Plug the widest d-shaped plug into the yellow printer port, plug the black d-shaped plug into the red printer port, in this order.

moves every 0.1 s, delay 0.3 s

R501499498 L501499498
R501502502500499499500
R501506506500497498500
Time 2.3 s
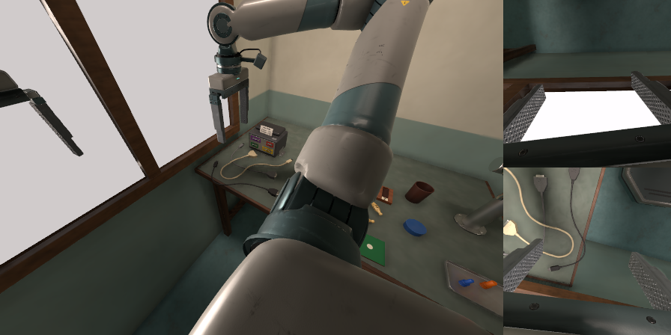C542 R483572374500600500453500412128e567495360 L388561313500600500454500411128e383507229

R501515515500493496500
R501523524500489493500 L500499499
R501533533500485491500
R501539541500483489500
R502543544500481488500
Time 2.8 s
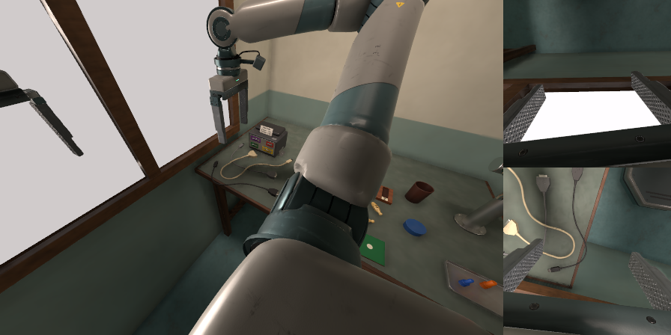C542 R483574376502600500456501410128e565496362 L388560313500600500454500411128e383508229

R502543545500481488460
R503543545500481488460
R502543546500480488460
R502543547501480488488
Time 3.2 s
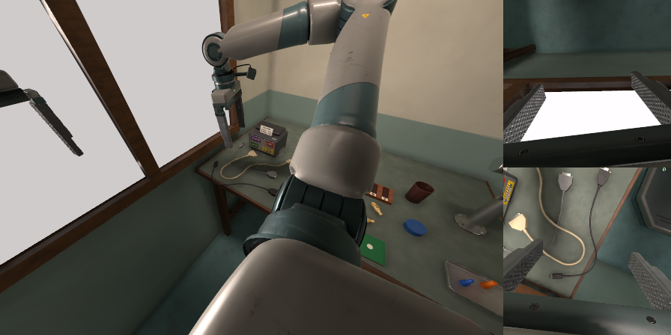C542 R483584387512599500471504404128e555501370 L388561313500600500454500411128e383507229

R501543546501480488500
R501543547501480488500
R501543547500480488500
R501543547500480489500
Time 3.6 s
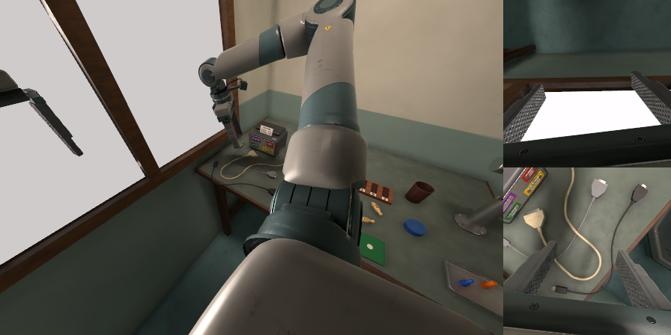C542 R484599403526596503494505400088e541506377 L388560313500600500454500411128e383507229

R502541545501481489500
R504541541501484491500
R507540536501487493500
R510537529501492496500
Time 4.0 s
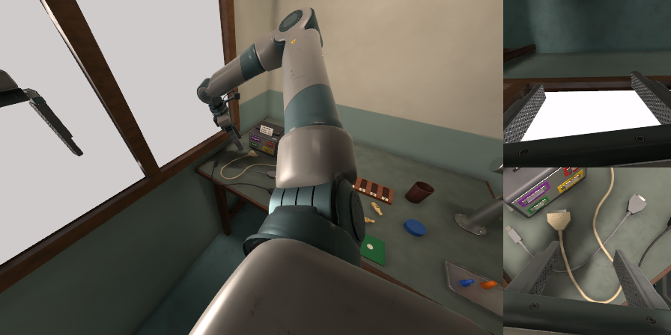C542 R485616420540591510520502402080e526512382 L388560313500600500454500411128e384507229

R512533522
R511526515
R509519509
R506511505501499501500
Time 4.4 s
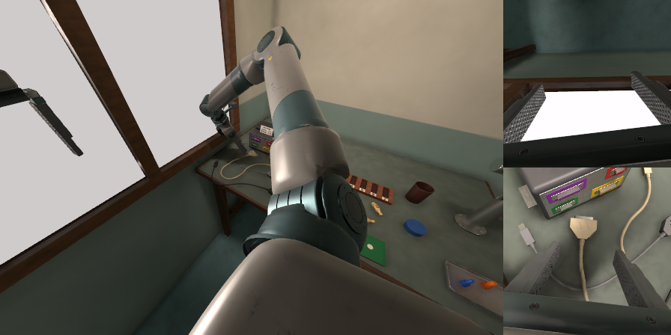C542 R487630433547587517535499406080e515521385 L389560313500600500454500411128e384507229

hold
hold
R500499499
hold
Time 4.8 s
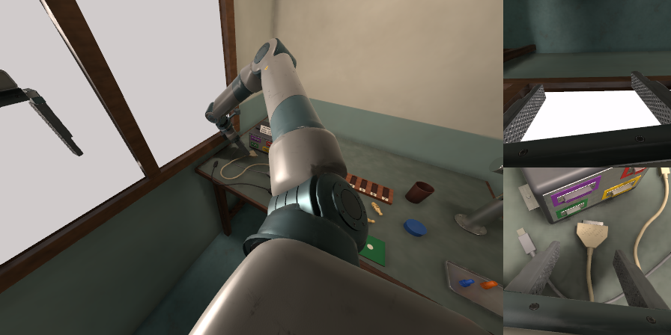C542 R490638438547587518536499407080e514527387 L389560313500600500454500411128e383507229

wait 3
R501497498
R501497497
hold
hold
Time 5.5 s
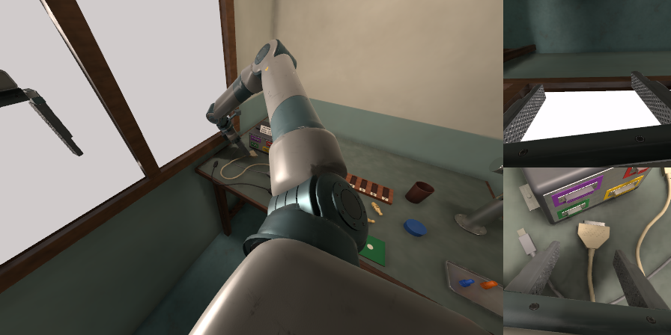C542 R490638438546587518537500407080e515527387 L389560313500600500454500411128e384507229

hold
R504498498500499500495
R507499497500499500487e501499500
R513501497500498500500
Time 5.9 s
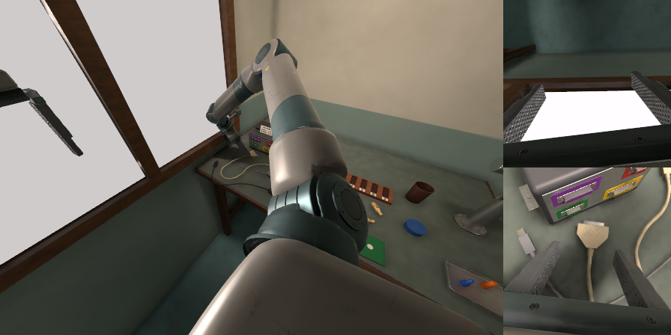C542 R490638438546587518537500407080e515526387 L389560313500600500454500411128e384507229

R518505498
R519509501
R518513503
R517515505
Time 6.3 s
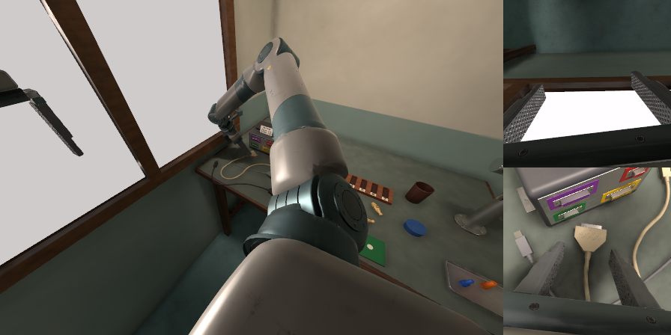C542 R492638437546587519538500407067e516526387 L389561313500600500454500411128e384507229

R516515505
R513511504
R510507502
R505503501
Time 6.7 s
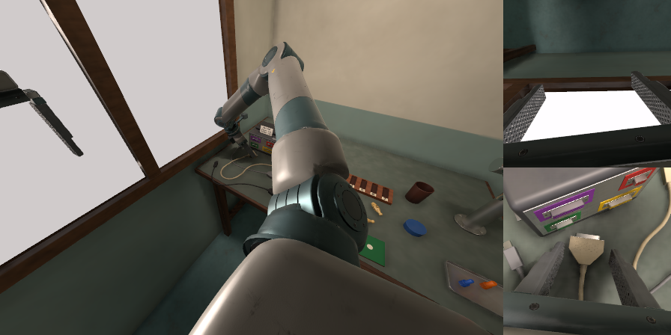C542 R498643438546587519538500408067e520528387 L389561313500600500454500411128e383507229

hold
R501499499
R501498498500500500460
R501498498500500500460
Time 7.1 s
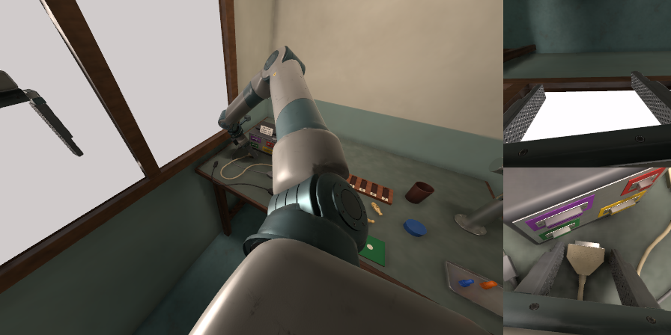C542 R501646440546587519538500408067e521530388 L388561313500600500454500411128e383507229

R501498498500500500460
R500498499500500500490
R500498499500500500490
R500498499500500500490
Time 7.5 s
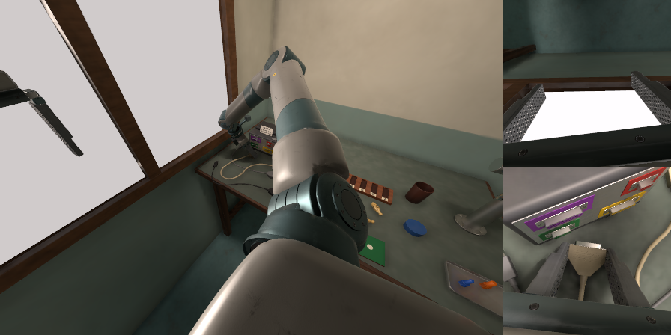C542 R502646440546587519538500408053e522531388 L388561313500600500454500411128e383507229

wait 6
L501499498
L501498497
hold
L501498497
hold
hold
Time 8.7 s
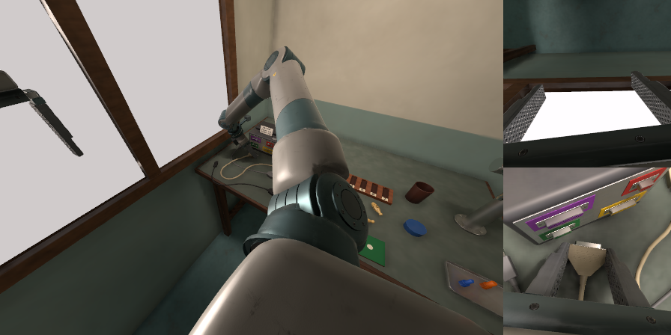C542 R502646440546587519538500408053e521531388 L389561313500600500454500411128e383507229

R499494496
R497488494
R494478489
R491470485
R489465480500502500500
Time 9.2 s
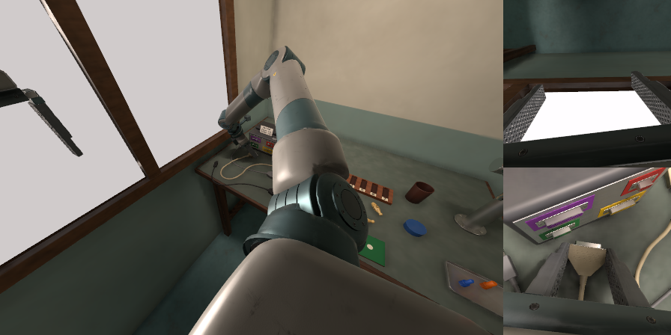C542 R501646439546587519539500408053e522531388 L389560313500600500454500411128e383507228

R489465479500505500500
R489471478500510500500
R490479478499515501500
R490487478499519502500
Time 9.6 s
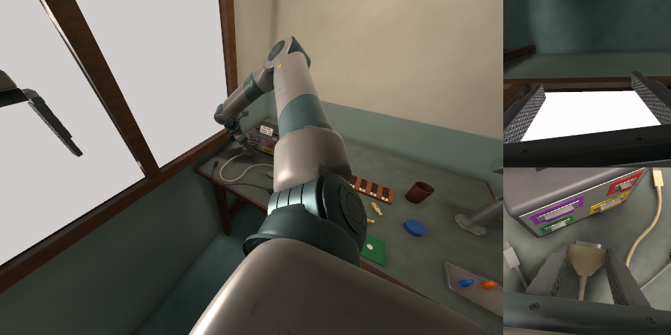C542 R498637435546587519538500407053e524525387 L389560313500600500454500411128e383507228

R491491477499522502500
R491492476499524502500
R490492476499525502500 L502500498501500500460
R489492476499525503500 L504503500503500499460
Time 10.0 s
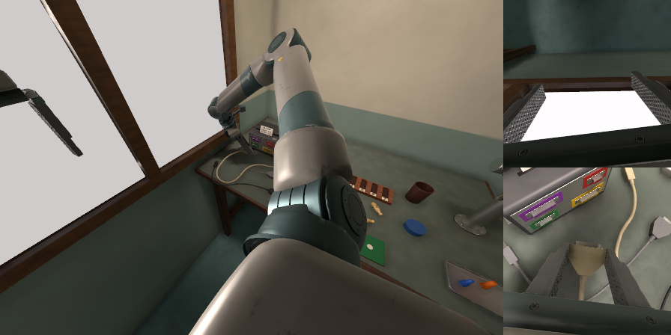C542 R495631429547587512524500403053e523521385 L389560313500600500454500411128e383507229

R489493476499525503500 L508507503505500498460
R489493476499525503500e495500500 L515514509510501496460
R489493476499525503500 L521520515515502494460
R489492476499525502500 L527526519519502492483
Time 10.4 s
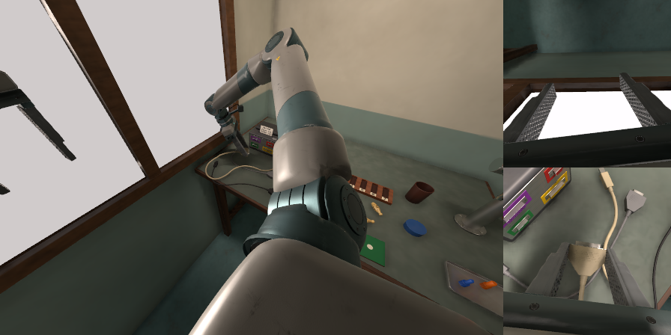C542 R491628421546589496493500400053e521521385 L389561313501600501454502411087e383507228

R488492476499525502500 L530529521521502491500
R488493477499525503500 L532529521522502491500
R488493477499524503500 L532529521522502491500
R489493478498524503500 L532528522523502490500
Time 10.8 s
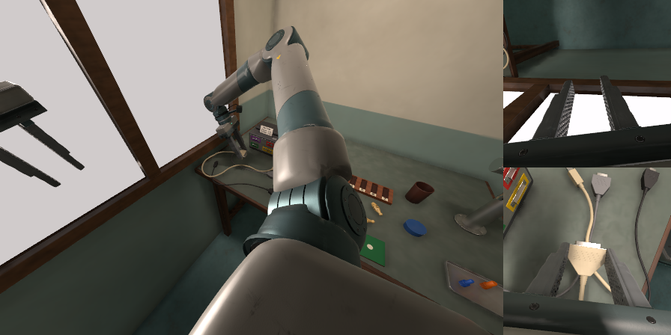C542 R487626413540590483465498406053e521520385 L396568318507598518453519414039e378513224

R489493479498523502500 L533528522523502490500
R488493479499524502500 L532529522523502490500
R488493478499524503500 L533528522523503490500e486551490
R488493478499524503500 L533528522524503490500e488554490
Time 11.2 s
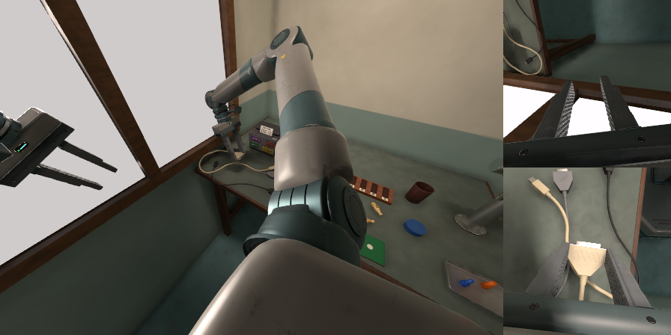C542 R483625406531591472440496420053e524520385 L406578326518590541454544423039e370525218

R488492478499524503500e514498498 L534528521524503490500
R487492478499525503500e514498498 L534528521524502490500
R486492478499525503500 L533527520524502490500
R486492479499525503500 L533527520524502490500
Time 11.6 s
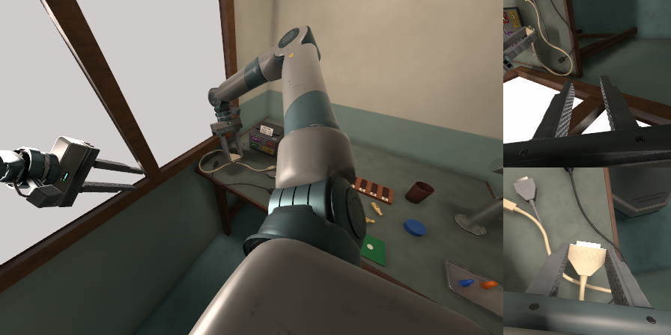C542 R479623400521591465423493437053e529520385 L416587333527576559458565437039e365541215

R487493479499525503500 L533527519523503490500
R487493479499525503500 L533526519523503490500
R487493480499525502500 L533526518523502490500
R487492480499524502500e517495495 L532526518524502490500
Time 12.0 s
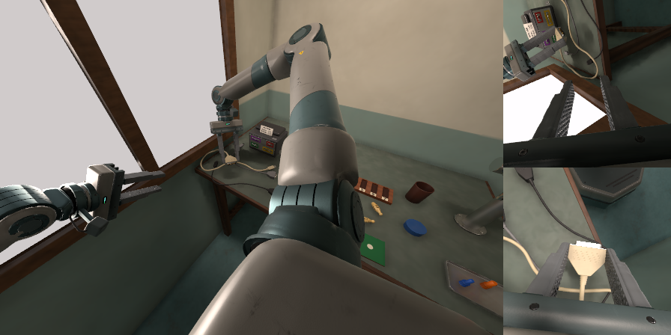C542 R474621393506591460407490465053e535518383 L428598342537551578466585461039e364562213

R487492480499524503500e516493494 L531526517524501491500
R487492481499524503500 L530524516523502491500
R488492482499524503500 L529523516521501492500
R488492482499524503500 L528519520518501493500
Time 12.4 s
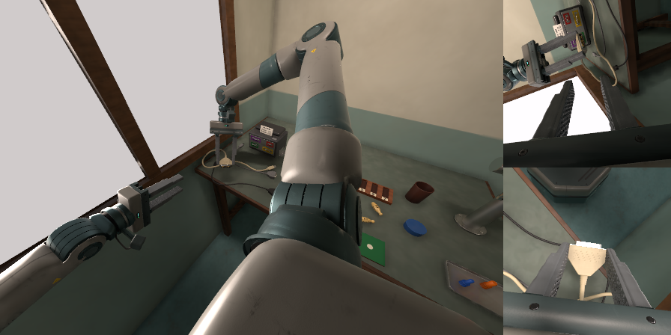C542 R469619386492591459401487492053e542517382 L438607348544524586476596486039e370591213

R488493482499524502500 L527515523515501494500
R488493482499523502500 L525508527510501496500
R489493484499521502500e508489492 L521503529
R491494487499517502500e509496495 L516499525502500499500
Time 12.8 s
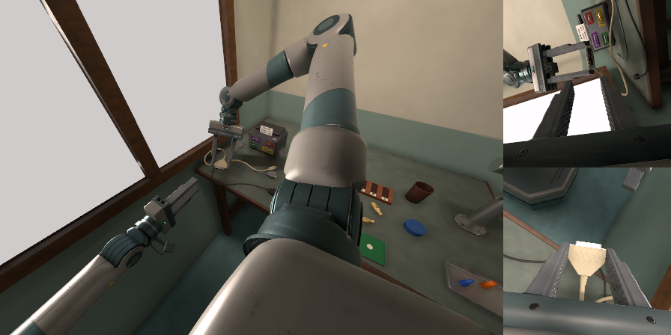C542 R465617381479590462403485517053e548514379 L447614354547502588484598506039e382611216

R494495490500512502500e509500497 L511498518
L506498510
R499497496500503501500
hold
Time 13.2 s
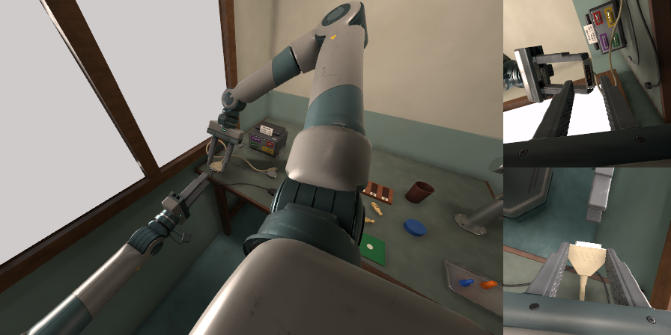C542 R461615376468589468411483542053e551509376 L455616364548492587488598516039e389614226

hold
hold
hold
hold
R497495500 L498494501
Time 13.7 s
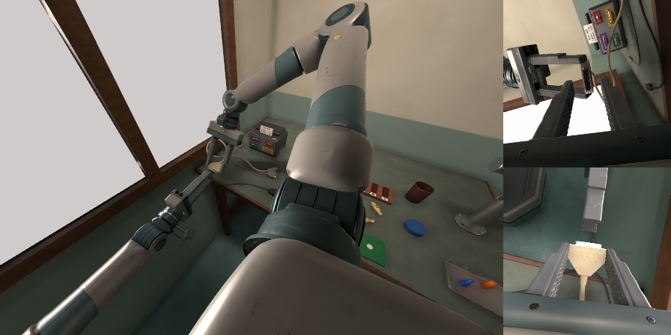C542 R460615375466589469413482546053e553509375 L456616366548492588488598515039e391614229

R493490502 L494489504
R486482504 L490481510
R481476507 L487475516
R478472508 L486471521
R477471508 L486470524499501500490
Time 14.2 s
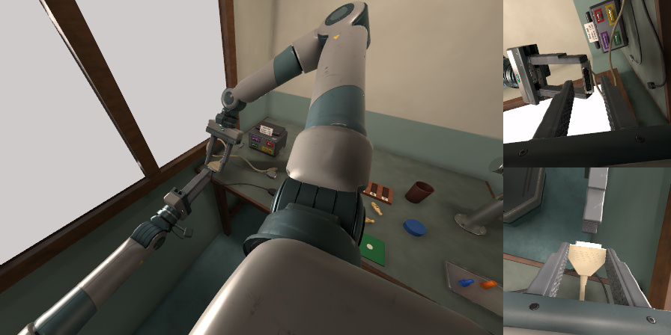C542 R460614375466589469413482546053e552509375 L455615367547492588488598515039e390613229

R480475506e487498503 L491474525
R485481504e490500503 L496478523
R492488502e494502502 L501487518499500500500
Re496501501 L503492513
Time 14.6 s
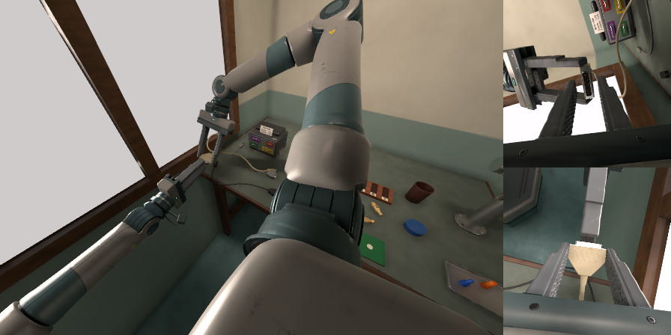C542 R453606378466589469413483546053e548507375 L451607373548492587488598515031e388602235

L503496507
hold
hold
L501499498500500500470
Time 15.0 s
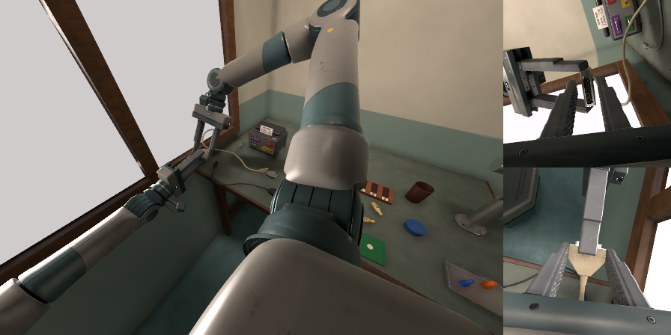C542 R449601380466589469413482546053e546506376 L450601380549493587488598514029e388592242

L501499498
hold
R500499499501500500500
R500499498501500500525
